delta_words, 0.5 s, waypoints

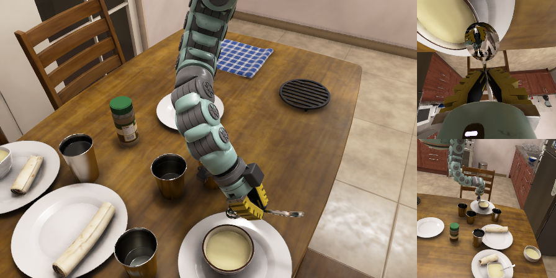R 92 602 425, 54 81 -24, 39 2 92, 2. Camera 754, -1 69 73, 100 1 0

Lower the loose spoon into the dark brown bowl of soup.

R left 34 down 6 near 52 tipnear 2 cw 23 tipright 5 close 2
